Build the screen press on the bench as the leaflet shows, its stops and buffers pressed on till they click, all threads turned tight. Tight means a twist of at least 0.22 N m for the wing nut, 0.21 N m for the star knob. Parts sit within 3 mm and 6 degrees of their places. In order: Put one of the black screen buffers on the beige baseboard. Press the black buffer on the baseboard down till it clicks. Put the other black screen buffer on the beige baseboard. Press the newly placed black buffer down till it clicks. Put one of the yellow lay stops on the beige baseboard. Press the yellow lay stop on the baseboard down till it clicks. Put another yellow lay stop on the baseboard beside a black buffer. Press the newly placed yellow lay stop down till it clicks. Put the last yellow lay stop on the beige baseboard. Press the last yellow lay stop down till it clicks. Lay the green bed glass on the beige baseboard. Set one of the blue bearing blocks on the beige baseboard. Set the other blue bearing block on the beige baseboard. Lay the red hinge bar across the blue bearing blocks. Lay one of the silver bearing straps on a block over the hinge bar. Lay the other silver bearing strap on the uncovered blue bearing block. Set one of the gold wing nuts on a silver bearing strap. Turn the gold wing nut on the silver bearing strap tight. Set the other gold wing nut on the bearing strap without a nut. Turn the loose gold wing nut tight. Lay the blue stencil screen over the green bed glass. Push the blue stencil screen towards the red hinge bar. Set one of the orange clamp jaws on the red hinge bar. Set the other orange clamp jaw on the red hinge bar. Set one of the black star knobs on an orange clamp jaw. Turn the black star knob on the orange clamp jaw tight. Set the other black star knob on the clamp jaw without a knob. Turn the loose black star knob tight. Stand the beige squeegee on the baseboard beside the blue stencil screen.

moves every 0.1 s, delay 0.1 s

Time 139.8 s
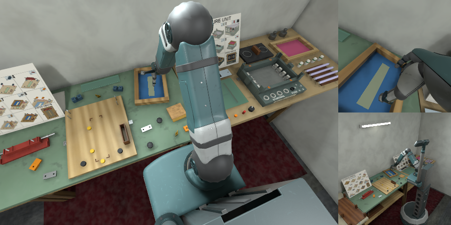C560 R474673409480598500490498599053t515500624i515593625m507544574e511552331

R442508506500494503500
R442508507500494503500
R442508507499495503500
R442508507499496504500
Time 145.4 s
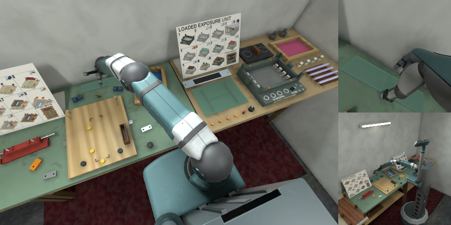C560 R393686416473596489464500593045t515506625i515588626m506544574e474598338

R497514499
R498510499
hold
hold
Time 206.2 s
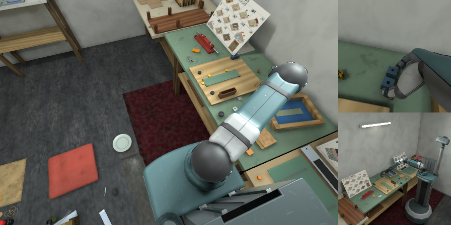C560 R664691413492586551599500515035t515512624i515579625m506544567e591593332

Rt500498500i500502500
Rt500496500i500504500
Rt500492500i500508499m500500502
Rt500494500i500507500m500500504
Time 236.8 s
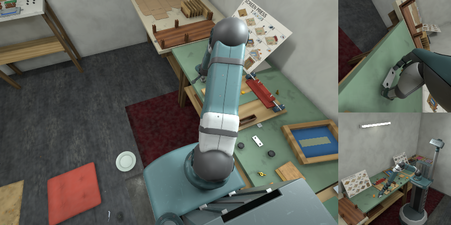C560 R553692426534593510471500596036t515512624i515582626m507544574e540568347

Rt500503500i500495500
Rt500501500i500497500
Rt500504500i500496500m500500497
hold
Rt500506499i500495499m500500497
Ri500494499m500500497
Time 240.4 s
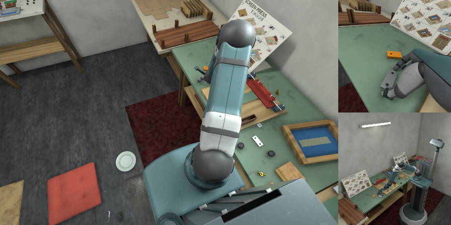C560 R554692426467589532569500572041t515508625i515585625m507544567e546570347

Rt500499500m500500504
Rt500502500
hold
Rm500500501
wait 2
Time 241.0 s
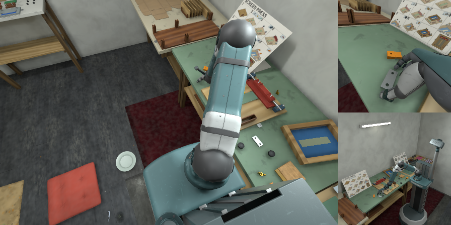C560 R554692426467589532569500572045t515506625i515588625m507543574e546570347

R498500502498500501500
R496500504496500502500
R497500503496500501500
hold
R500501500
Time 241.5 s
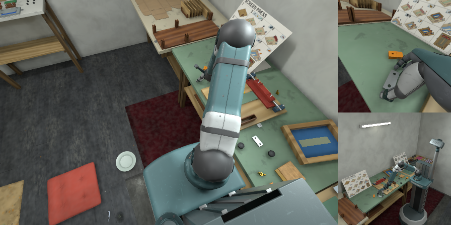C560 R553692427465589528569504572045t515506625i515588625m507544574e545569347

hold
Rt500503500i500495500
hold
Ri500495500
Rt500503500i500495500
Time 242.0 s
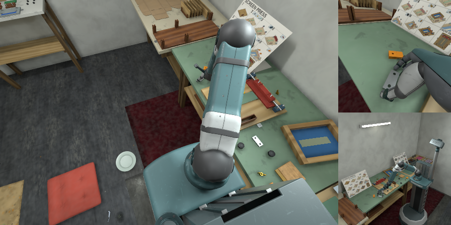C560 R553692427465590528569504572041t515508625i515585625m507544574e545569347

Ri500495500
Rt500503500i500495500
Rt500503500i500495500
Rt500503500i500495500
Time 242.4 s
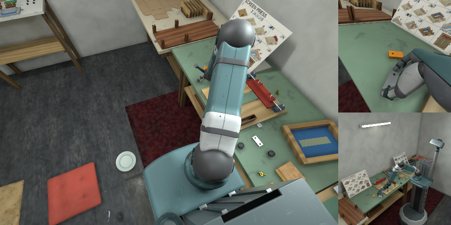C560 R553692427465590528569504572036t515510625i515579625m507544574e545569347

Rt500499500i500499500
Rt500511499i501489498m500500499
Rt501522497i502479496m500500497
hold
R500503499500500500500t500520496i502480495m500500497
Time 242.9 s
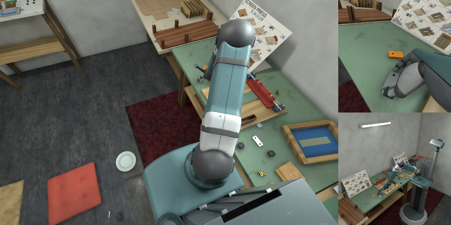C560 R553691427465590528569504572028t516516624i515573625m507544573e545569347

Rt500523496i502479495m500500497
Rt501524495i503478495m500500497
R500502500t501525494i503477494m500500497
hold
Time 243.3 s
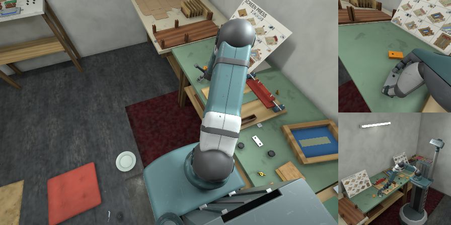C560 R553691427465589528569504572027t516515625i515572625m507544569e545569347

R500501500t501527494i503475493m500500497
Rt502528493i504475492
Rm500500497
Rt502522496i502482496m500501498
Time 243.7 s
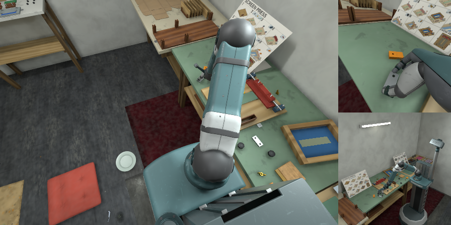C560 R553691427465589528569504572027t515515625i516571625m507544566e545569347

Rt501516497i500488497m500501498
Rm500501498
Rt502516497
hold
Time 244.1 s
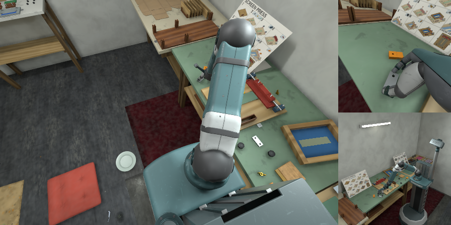C560 R553691427465590528569504572028t515515624i516572625m507545563e545569347

Rt502519497i501484497
Rt502523496i502481495
R500499500t503527494i503476493
R500491500t502526495i503478494
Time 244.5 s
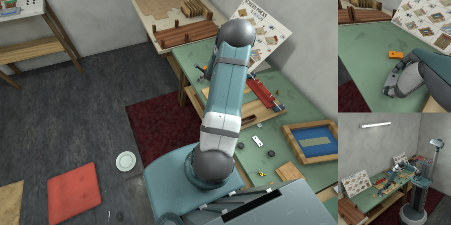C560 R553691427465590528569504572028t516515624i515572625m507545562e545569347

R503482500t502518497i502486497
R514478500500503500500t502516498i501487498
R526480500499505501500i501487497
R540483500499508501500
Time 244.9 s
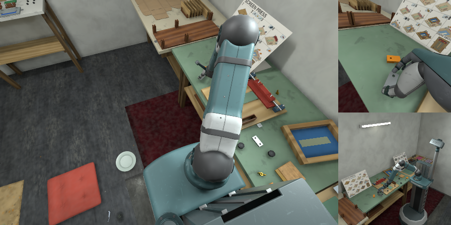C560 R555685427466589529570504571028t516515625i516572625m507545562e545565344

R549485499499509501500
R554487499499510501500
R555489499499510501500
R556491499499510501500
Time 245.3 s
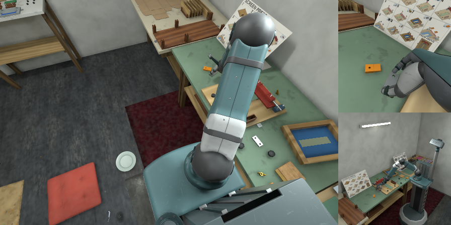C560 R573678427468589531578506562029t516514625i515571625m507545562e552562340

R557492499499509500500
R557493499499509500500
R557494499499509501500
R557495499499509501500
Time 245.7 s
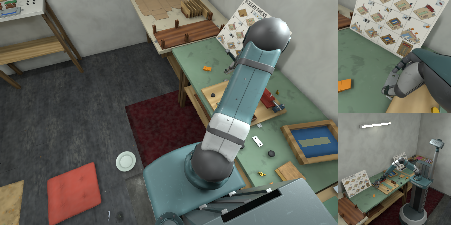C560 R596674427471590534586508551029t516514625i515571625m507545562e561564337

R557496498500509501500
R555498498500509501500
R552501498500508501500t502520496i502484496
R541506498499506500500t502523495i503481495
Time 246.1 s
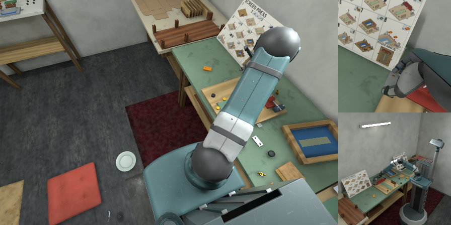C560 R619672427474589537592511539029t516514625i515571625m507545562e570569336

R529509498500504500500t502520496i502485496
R515507499t501518497i501486497
Rt501516497i501488497
hold
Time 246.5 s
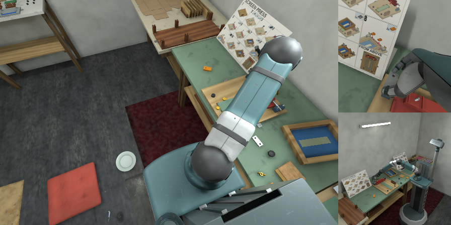C560 R632675427476589538594512533028t516515625i515572625m507545562e575575337

hold
Rt502518497i502485497
Rt502521496i502482496
R500503500499499500500t502526495i503478494
R500506501499498499500t502529493i503475492
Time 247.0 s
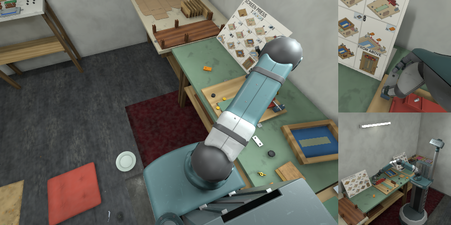C560 R632675427476589538594511533028t516515624i515572625m507545562e576575337

R500509501499498499500t503532492i504472491
R500509501t503530493i503474492
R500506500t503523496i503482496
Rt502517497i501489498
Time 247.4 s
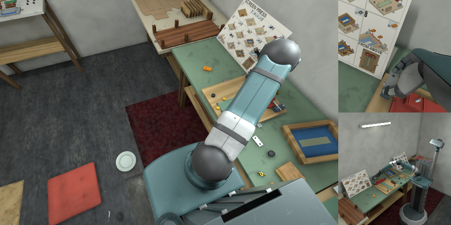C560 R632677427476590536593511535028t515515625i515571625m507545562e576577338

hold
hold
Ri501487497
R500504500
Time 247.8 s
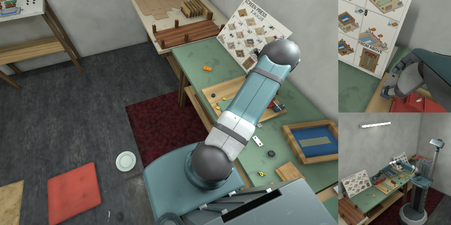C560 R632678427476590536593511535029t516515625i515572625m507545562e576578338

R500508501
R500510501
R500509501t500516498
R500506501
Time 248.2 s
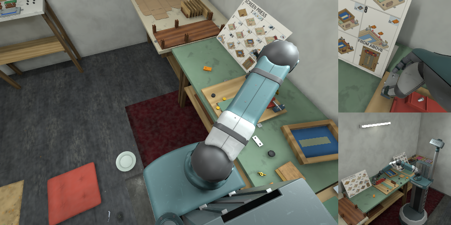C560 R632680427476590536593511535029t516515625i515572625m507545562e577579338

Rt501518497i502485497
Rt502518497
Rt503521496i503483496
Rt503525495i503480494
Rt501513499i501490498
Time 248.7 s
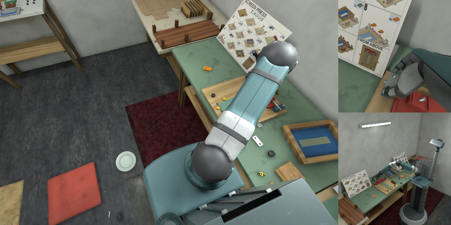C560 R632681427476590536593511535029t515514625i515571625m507545562e577580339

Rt499500500i499500500
Rt500498500i500503500
Rt500496500i500505500
Rt500491499i500512500m500499503
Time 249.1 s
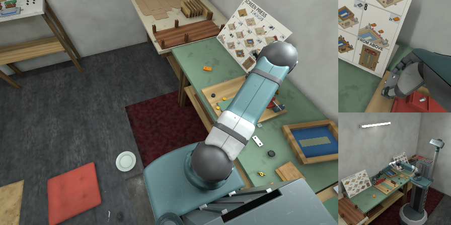C560 R632681427476590536593511535030t515513625i515572625m507545562e577580339

Rt500491499i500511500m500499507
Rt500493499m500498507
Rt500499500m500499507
Rt500504500m499500505
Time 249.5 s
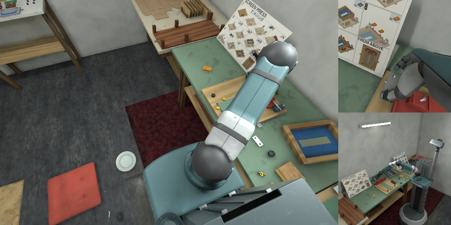C560 R632681427476590536593511535044t515505624i515584625m507543568e577580339

hold
R501498498m500501502
R502493496500501500500
R503490494m500500501
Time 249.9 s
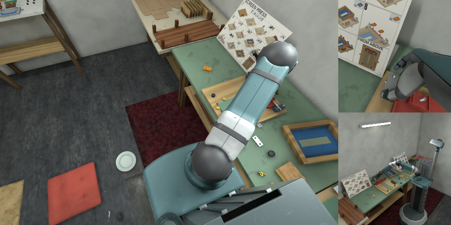C560 R632681427476590536593511535041t515508624i515584625m506543573e577580339

R504489493500501500500
R503492495
R501496497
hold
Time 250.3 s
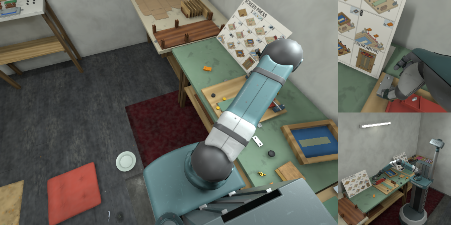C560 R634677425477590537594511533040t515509624i515584625m506543574e577576337

R500501500
hold
R498498498t500497500i500503500
R495492493
R488485483
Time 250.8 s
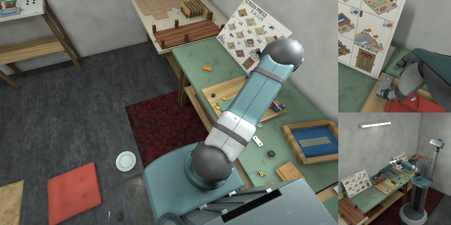C560 R633676424477590536594511533041t515508624i515585625m506543574e576575336

R479482470
R473481461500501500500
R470482456
R469484456
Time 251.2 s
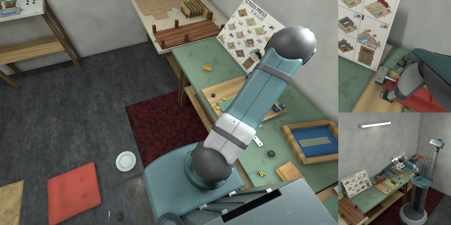C560 R626669413477590537594510533044t515506624i515587625m506543574e572562329

R469486457499500501500
R473490463
R479496472499500501500
R487501483
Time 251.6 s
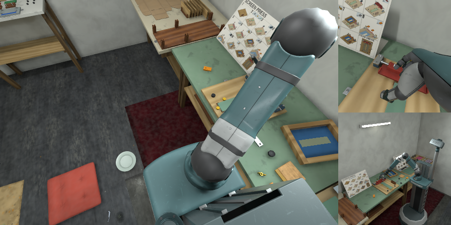C560 R614662396478590537594510532044t515506624i515587625m506543574e564548319

R494502493
hold
hold
hold
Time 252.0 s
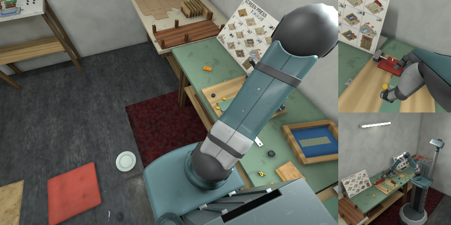C560 R610662391477590536594511532044t515506624i515587625m506543574e562546316

B502500500
B508500500
B518500500
B528500501
B537500501
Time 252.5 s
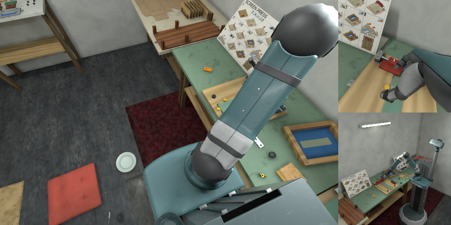C560 R610662392477590537594511532044t515506624i515587625m506543574e562546317

B545500501
B553500501
B559500501
B564500501
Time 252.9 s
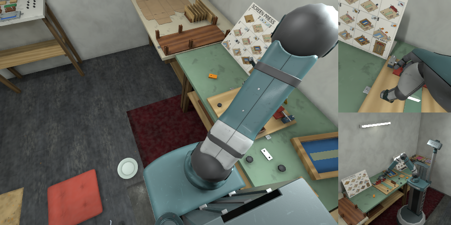C560 R610662392477590536594511532044t515506624i515587625m506543574e562546317

B568500501
B571500501
B573500501
B573500502
